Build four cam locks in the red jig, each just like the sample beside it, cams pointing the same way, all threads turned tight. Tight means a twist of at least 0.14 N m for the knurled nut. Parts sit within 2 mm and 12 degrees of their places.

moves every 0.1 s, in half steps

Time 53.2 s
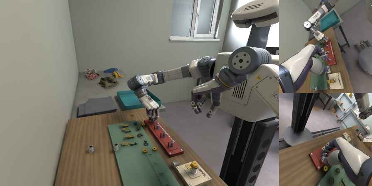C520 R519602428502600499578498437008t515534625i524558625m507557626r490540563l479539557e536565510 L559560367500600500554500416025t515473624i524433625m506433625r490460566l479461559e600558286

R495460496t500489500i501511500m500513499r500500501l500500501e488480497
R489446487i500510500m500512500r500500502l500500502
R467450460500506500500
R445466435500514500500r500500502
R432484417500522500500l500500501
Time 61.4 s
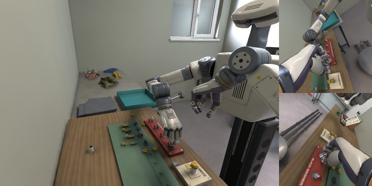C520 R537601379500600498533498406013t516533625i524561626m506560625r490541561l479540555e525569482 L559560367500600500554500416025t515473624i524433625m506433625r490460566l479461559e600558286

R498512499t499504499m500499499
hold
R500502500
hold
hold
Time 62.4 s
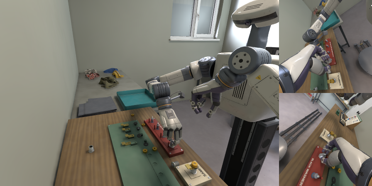C520 R537600378500600498533498405019t515530625i524564626m506564625r490541561l479540555e525569482 L559560367500600499554500416025t515473624i524433625m506433625r490460566l479461559e600558286

R490442476i500507500m500507500r500500502l500500502
R474452443500504500500t500495500
R460472412500506500500r500500502l500500502
R453490394502508499500r500500502
R450496389502510501500r500500502
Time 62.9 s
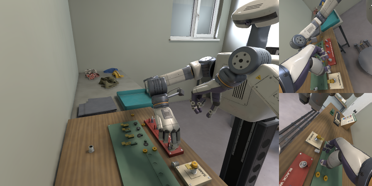C520 R529591360500600499529499404032t515523625i524570626m506569625r490541564l478540558e521564465 L559560367500600499554500416025t515473624i524433625m506433625r490460566l479461559e600558286

R451500391500512500500r500500502l500499501
R451500391499512502500
R449500391499510502500r500499501e513472394
R449502391499510502500l501500501e520468389
R452516395500510500500e528470391
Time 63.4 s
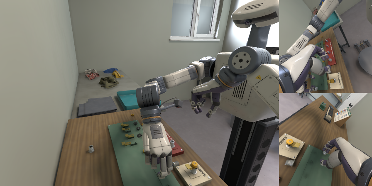C520 R516592333500600500520500402032t515523625i524570626m506569625r490540566l478539559e524558438 L559560367500600499554500416025t515473624i524433625m506433625r490460566l479461559e600558286

R460532406500508500500e533470401
R473550441499506502500e523478440
R485558473e509486474
R493552496e501498498
R496534501e500502500
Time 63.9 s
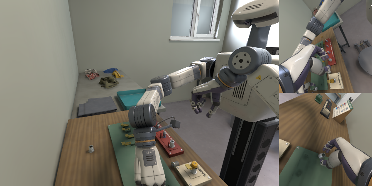C520 R512603322500600500517500401032t515523625i524570626m506569625r490540566l479539560e529553424 L559560367500600499554500416025t515473624i524433625m506433625r490460566l479461559e600558286

R500518500
hold
hold
hold
hold
Rt500507500i500493500m500495500
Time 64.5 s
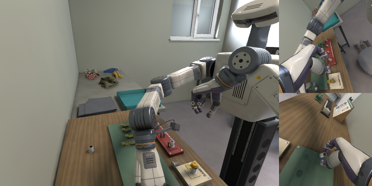C520 R512605322500600500516500401031t515523625i524570626m506569625r490540566l479539560e529554424 L559560367500600499554500416025t515473624i524433625m506433625r490460566l479461559e600558286

R504500501e496494505
Rt500507499i500493499m500495500e495490503
Rt500506499i500493499m500495500
Rt500505500i500494500m500495500
Rt500503500m500495500
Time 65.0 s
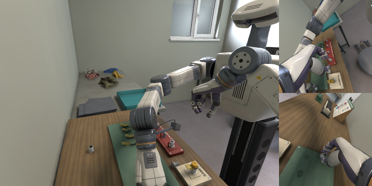C520 R512605322500600500516500401014t515532625i524559626m506562626r490540566l479539560e528553424 L559560367500600499554500416025t515473624i524433625m506433625r490460566l479461559e600558286

Rt500500499i499500500m500499500
Rt501504498i499499499m500499499r500501499l500500499
Rr500500497l500500497
Rt500505499i500497499m500497499
R500490500r500500497
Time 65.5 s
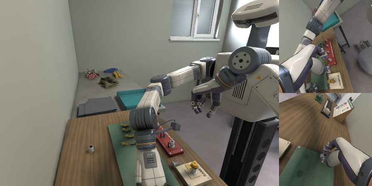C520 R512605322500600500516500401013t515532624i524559625m506561625r490540563l478539557e528553424 L559560367500600500554500416025t515473624i524433625m506433625r490460566l479461559e600558286

R500478500l500501498
R500454500r500501498e492466506
R502436507
R509430534500498500500
R518442563500494500500
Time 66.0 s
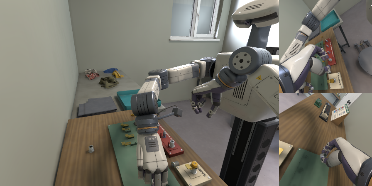C520 R513592326500600500517500402013t515532624i524559625m506561626r490541561l478541555e525546428 L559560367500600500554500416025t515473624i524433625m506433625r490460566l479461559e600558286

R523464591500492500500
R527486605501492498500
R528500609501492498500
R528502609501492498500
R530502610502492499500
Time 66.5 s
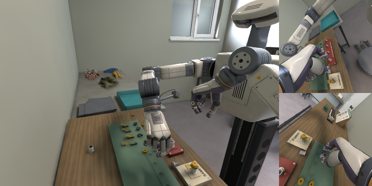C520 R520589352499600499524499403013t515532624i524559625m506561626r490541561l478541555e518546454 L559560367500600500554500416025t515473624i524433625m506433625r490460566l479461559e600558286

R530502610502492499500
R528502609501492498500
R528502609500492500500
R530502610501492498500
R528502607501492498500
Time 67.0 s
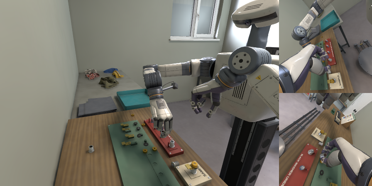C520 R527589380500600499530499405013t515532624i524559625m506561626r490541561l478541555e519548481 L559560367500600500554500416025t515473624i524433625m506433625r490460566l479461559e600558286

R525504598501492498500e527498590
R522510585e528492580
R516514554e521500551
R507518527
hold
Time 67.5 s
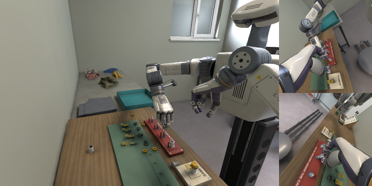C520 R531592395500600499533499406013t515532624i524559625m506561626r490541561l478541555e525548498 L559560367500600500554500416025t515473624i524433625m506433625r490460566l479461559e600558286

R500506500
R500500500502500501500
R500500500
hold
hold
R502512499498500499500
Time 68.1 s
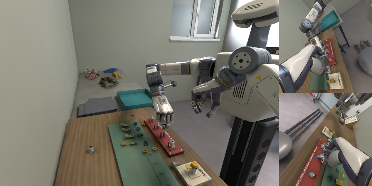C520 R531592395500600500533500406013t515532624i524559625m506561626r490541561l478541555e525548498 L559560367500600499554500416025t515473624i524433625m506433625r490460566l479461559e600558286

R502522499498498501500
R502524501
R500518500500502500500
R501512498500514500500
R501508498498520499500
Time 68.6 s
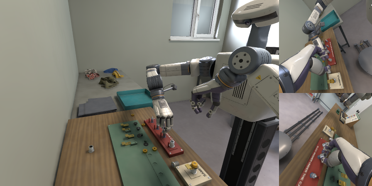C520 R531597395500600499530499405013t515532624i524559625m506561626r490541561l478541555e526551499 L559560367500600500554500416025t515473624i524433625m506433625r490460566l479461559e600558286

R502504501500492500500
R499502502500466500500
R498504499500490500500
R499504498500526500500e504494516
R501502502500508500500
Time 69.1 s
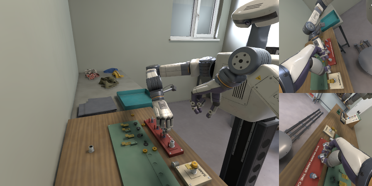C520 R531598394500600499530499405013t515532624i524559625m506561626r490541561l478541555e526551499 L559560367500600500554500416025t515473624i524433625m506433625r490460566l479461559e600558286

R501500502499472502500
R498502499500478500500
R499504498500506500500
R502502501500516500500
R502498501
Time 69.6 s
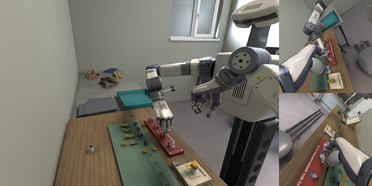C520 R531598395499600499534499406013t515532624i524559625m506561626r490541561l478541555e526551499 L559560367500600500554500416025t515473624i524433625m506433625r490460566l479461559e600558286

hold
hold
hold
hold
R502500501
